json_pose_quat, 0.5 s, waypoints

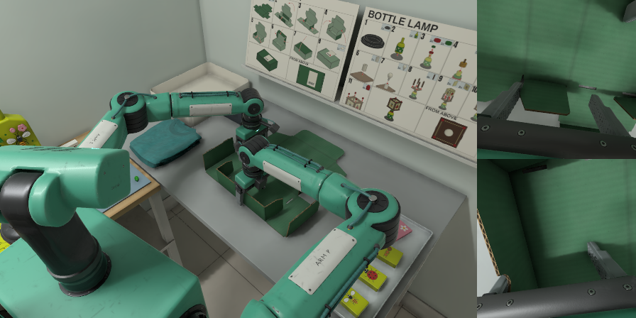R 582 42 15, 6 14 -99, 97 -25 3, 90. L 733 132 43, 1 0 -100, -97 24 -1, 100. Base. Camera -18 -377 837, 58 45 -67, 57 -82 -5
{"right": {"position": [0.582, 0.042, 0.015], "rotation": [0.035, -0.787, -0.612, -0.067], "gripper": 0.090}, "left": {"position": [0.733, 0.132, 0.043], "rotation": [0.001, -0.618, 0.786, -0.003], "gripper": 0.100}, "base": [0.000, 0.000, 0.000]}

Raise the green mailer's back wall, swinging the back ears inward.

{"right": {"position": [0.583, 0.042, -0.008], "rotation": [0.042, -0.787, -0.613, -0.059]}, "left": {"position": [0.702, 0.140, 0.070], "rotation": [0.003, -0.616, 0.787, -0.008]}}
